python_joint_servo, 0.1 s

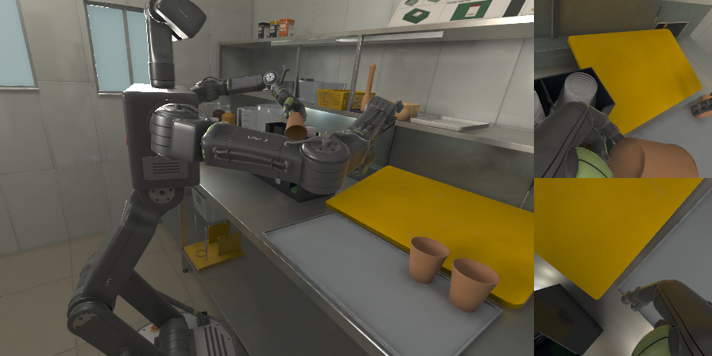R joints 84 40 -68 79 101 -78 107, 575 -108 271, -9 92 -38, 41 -31 -86, 96, tips 15 -12 123, 24 105 124, 6 106 125, -10 40 66, -22 39 60. L joints 102 61 -88 90 125 -60 43, 515 188 336, -29 -76 -58, -94 13 30, 35, tips 15 -12 125, 15 -81 125, 6 -43 70, -10 -41 62, -22 -39 56. Torso joints 466. Base. Camera 23 -849 512, 33 87 -36, 94 -33 6
right.servo_j([1.458, 0.701, -1.187, 1.374, 1.770, -1.355, 1.871])
right.gripper.move(0.096)
right.move_thumb(0.015, -0.012, 0.123)
right.move_index(0.024, 0.105, 0.124)
right.move_middle(0.006, 0.106, 0.125)
right.move_ring(-0.010, 0.040, 0.066)
right.move_little(-0.022, 0.039, 0.060)
left.servo_j([1.777, 1.059, -1.544, 1.577, 2.180, -1.053, 0.755])
left.gripper.move(0.035)
left.move_thumb(0.015, -0.012, 0.125)
left.move_index(0.015, -0.081, 0.125)
left.move_middle(0.006, -0.043, 0.070)
left.move_ring(-0.010, -0.041, 0.062)
left.move_little(-0.022, -0.039, 0.056)
torso.move(0.466)
base.move(0.000, 0.000, 0.000)

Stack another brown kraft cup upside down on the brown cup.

right.servo_j([1.516, 0.608, -1.224, 1.172, 1.702, -1.437, 1.667])
right.move_index(0.024, 0.105, 0.125)
right.move_middle(0.006, 0.107, 0.125)
right.move_little(-0.021, 0.039, 0.059)
left.servo_j([1.844, 1.086, -1.536, 1.555, 2.093, -1.180, 0.686])
left.gripper.move(0.032)
left.move_thumb(0.015, -0.014, 0.125)
left.move_index(0.015, -0.079, 0.125)
left.move_middle(0.006, -0.043, 0.071)
left.move_little(-0.021, -0.039, 0.057)
